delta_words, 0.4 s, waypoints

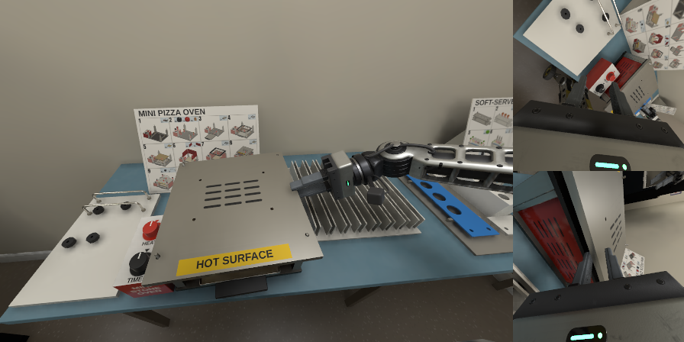R 99 310 276, -90 43 -3, -43 -90 -6, 25. L -450 211 139, 35 86 36, 65 -50 57, 43. Base. Head -8 42. Camera 1346, 0 67 74, 100 0 0

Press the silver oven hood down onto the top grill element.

R right 1 up 3 near 3 tipaway 0 close 1 L near 1 B500500500 E500499
